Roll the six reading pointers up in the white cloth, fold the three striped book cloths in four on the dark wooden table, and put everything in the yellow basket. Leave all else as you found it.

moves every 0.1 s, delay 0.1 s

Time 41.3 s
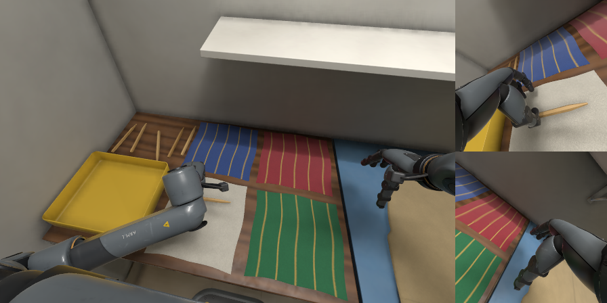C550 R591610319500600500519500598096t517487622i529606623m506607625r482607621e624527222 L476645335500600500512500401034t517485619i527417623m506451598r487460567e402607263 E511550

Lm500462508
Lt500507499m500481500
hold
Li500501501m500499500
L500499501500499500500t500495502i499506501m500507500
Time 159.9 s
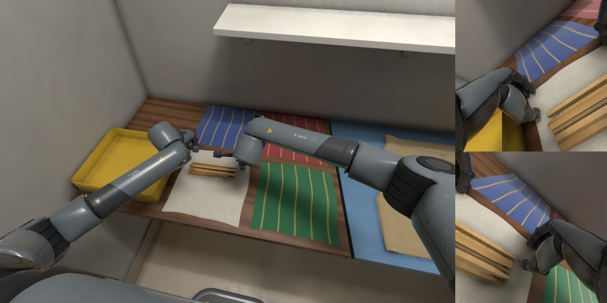C550 R513653365500600501518499598032t517522623i526571625m506571624r487540567e581574295 L462654377499600501481501402032t516478623i526429625m506429624r487460566e406605279 E511550

hold
R501504500t501503500i500499500m500498500 L500504500t501496500i500502500m500501500
R501504499t501502500 L500504499t502486497i499507498m500506498r500500498
R501504499 Lt502477494i499512497m500510497r500500497
R501504499t501508498i500497499m500496498r500500499 L499504499t503475493i499512497m500511497
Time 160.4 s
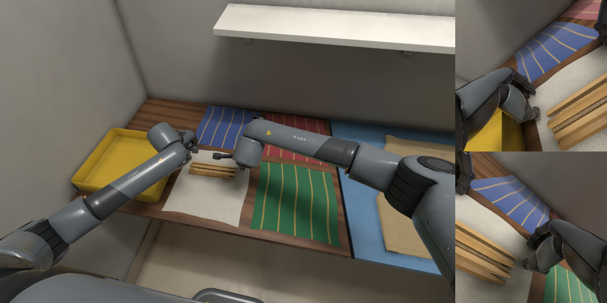C550 R512652364500600503518497598030t516524624i526570625m506570625r487540567e581574295 L462654377500600501481501402022t517471622i525433624m506432623r487460566e406605278 E511550

R500503498t501515497i499493499m500493498r500500497 L499502499i499509498m500509497r500500497
R500503498t502522493i499490497m500490496 L500502498t501491497i499507499m500507499r500500497
Rt502517495i499492498r500500497 L500502498t500500501i500503500m500503500
R500501498t502515495i499492498m500492498r500500497 L500503497t498516506i501493503m500493504r500500505
Rt499487505i500505502m500504503r500500503 L499503497t499508504i500497502m500496503r500500504
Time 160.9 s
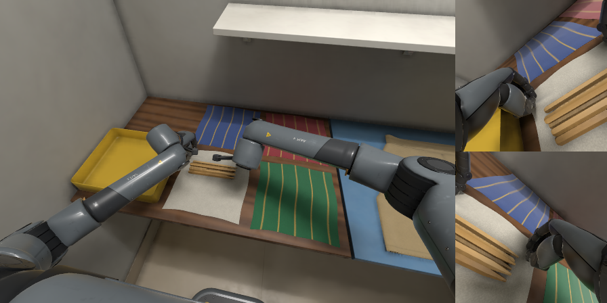C550 R512653363501600503518497598000t519545618i525560622m506560621r487541563e581575294 L462654376500600502481502402000t519454618i525442622m506444621r487460561e406605277 E511550

R500500498t498486506i500503503m500502504 Lt498513504i500496502m500496503r500500505
Rt498488505i500502502m500501503 L499504498t499505502i500500501m500501501
R500502499t499496502i500498501 Lt500496500i500501500m500502500r500499500
R499503498t499500501i500495500m500496500 L499505498t501485495i500506498m500506497r500500497
R500503497t500503499i500497499m500497499 L499504497t503478491i499510496m500510495
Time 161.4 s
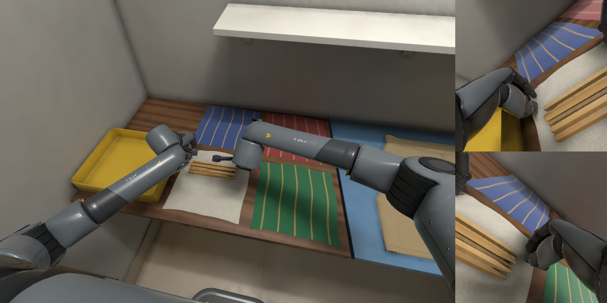C550 R512653363500600503518497598007t517537623i525562625m506560625r487541567e582574295 L462654375500600502481502402005t517462622i525440624m506441624r487459566e405605276 E511550

R500504498t501513496i499493498m500493497r500500497 L499504498t503481492i499509497r500500497
R500504498t503521491i499489495m500489494 L499503498m500505498r500500497
Rt503520491m500490495r500500497 Lt502489495m500504499r500500497
R500500501t502514494r500500497 L500500501500500500500t499508505i500500502m500498504r500500504
Rt502513494r500500497 Lt499507505m500499504
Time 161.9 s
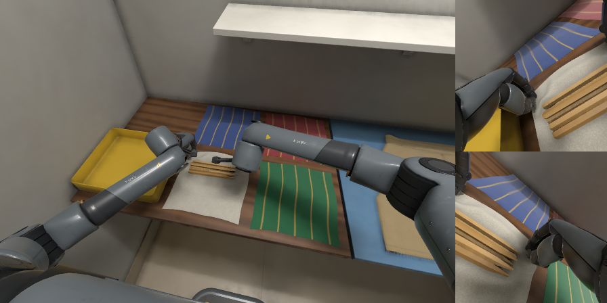C550 R512653362500600503518497598000t517547619i524556623m506552621r487541564e582575294 L462654374501600502481502402000t518452619i524443623m506446621r487460561e405605275 E511550

Ri499491497r500500497 L500501501t499505503i500502501m500500502
Rt502513494m500494498r500500497 Lt500499501i500504500m500504500
Lt500497501i499506500m500504500
Rr500501497
Rt502514494i499490497m500494497 Li499507499m500505500
